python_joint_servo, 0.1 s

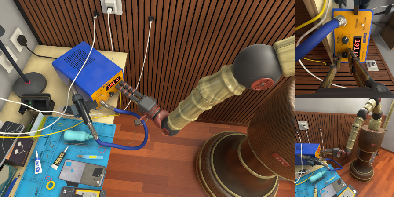R joints 43 54 63 46 38 -76 76, 473 -632 48, 18 -98 0, 6 2 100, 22. Torso joints 262. Camera 718 -174 804, -34 -39 -86, -77 63 2
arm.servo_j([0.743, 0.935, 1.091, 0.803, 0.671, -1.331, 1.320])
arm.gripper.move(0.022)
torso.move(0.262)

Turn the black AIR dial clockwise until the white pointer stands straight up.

arm.servo_j([0.743, 0.919, 1.125, 0.774, 0.674, -1.319, 1.625])
arm.gripper.move(0.013)
